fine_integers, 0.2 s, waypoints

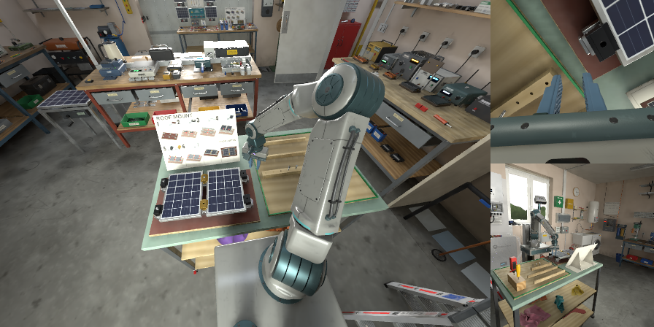R 500 6 120, -1 0 -100, 50 86 -1, 26. Base. Camera 0 137 737, 64 -11 -76, -17 -99 0
50049,598,11959,-8151,-30203,129,2648,0,0,0

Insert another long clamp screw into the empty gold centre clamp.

50133,-6108,11350,-8164,-30184,378,2648,-25,-1,-2
